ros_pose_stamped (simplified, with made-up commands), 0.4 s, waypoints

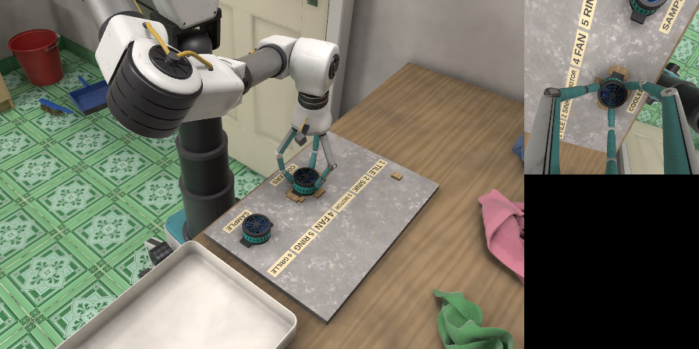R 344 55 53, 0 1 -100, -100 3 0, 55, tips 0 -33 199, 31 17 199, -30 17 199. Base. Camera 853 -524 782, -55 48 -69, 66 75 -1
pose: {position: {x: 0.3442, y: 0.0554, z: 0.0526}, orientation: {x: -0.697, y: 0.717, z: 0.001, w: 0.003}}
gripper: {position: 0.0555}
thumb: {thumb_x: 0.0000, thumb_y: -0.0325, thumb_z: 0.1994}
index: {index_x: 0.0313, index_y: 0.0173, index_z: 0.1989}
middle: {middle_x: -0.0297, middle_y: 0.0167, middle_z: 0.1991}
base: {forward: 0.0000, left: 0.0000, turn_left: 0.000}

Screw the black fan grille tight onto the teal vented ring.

pose: {position: {x: 0.3430, y: 0.0547, z: 0.0513}, orientation: {x: -0.245, y: 0.970, z: 0.001, w: 0.001}}
gripper: {position: 0.0405}
thumb: {thumb_x: 0.0000, thumb_y: -0.0243, thumb_z: 0.1974}
index: {index_x: 0.0199, index_y: 0.0127, index_z: 0.1970}
middle: {middle_x: -0.0198, middle_y: 0.0117, middle_z: 0.1972}
base: {forward: 0.0000, left: -0.0001, turn_left: 0.000}
